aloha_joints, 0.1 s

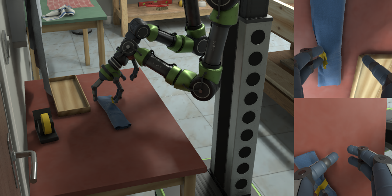R joints -16 -20 139 -12 -84 -161, 358 -162 847, -5 1 -100, -99 9 5, 16, tips 0 -17 145, 12 16 147, -12 16 147. L joints -41 2 111 -36 -74 -137, 486 -18 827, 20 2 -98, 97 8 21, 72, tips 0 45 146, 12 -44 146, -12 -44 146. Torso joints 565. Base. Camera 704 1566 1650, -22 -86 -46, -97 25 -1
[-0.710, 0.038, 1.929, -0.626, -1.300, -2.389, 0.57, 0.000, 0.045, 0.146, 0.012, -0.044, 0.146, -0.012, -0.044, 0.146, -0.282, -0.342, 2.418, -0.217, -1.465, -2.816, 0.13, 0.000, -0.017, 0.145, 0.012, 0.016, 0.147, -0.012, 0.016, 0.147, 0.565, 0.000, 0.000, 0.000]

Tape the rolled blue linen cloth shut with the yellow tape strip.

[-0.683, 0.067, 1.864, -0.620, -1.254, -2.386, 0.58, 0.000, 0.045, 0.146, 0.012, -0.044, 0.146, -0.012, -0.044, 0.147, -0.282, -0.343, 2.419, -0.217, -1.465, -2.815, 0.13, 0.000, -0.017, 0.145, 0.012, 0.016, 0.147, -0.012, 0.017, 0.147, 0.565, 0.000, 0.000, 0.000]
